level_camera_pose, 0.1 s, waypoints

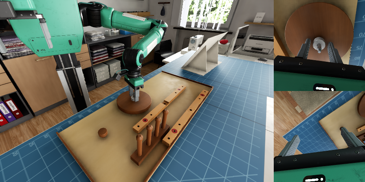R -338 97 402, 0 100 0, 91 0 41, 110. L -18 385 535, 0 100 0, -50 0 87, 46. Base. Camera 440, 0 55 84, 100 0 0
R415524351500600500591500541110 L496596384500600500450500587046 B500500500

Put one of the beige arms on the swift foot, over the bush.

R415524350500600500591500541110 L496587384500600500450499587046 B500501500
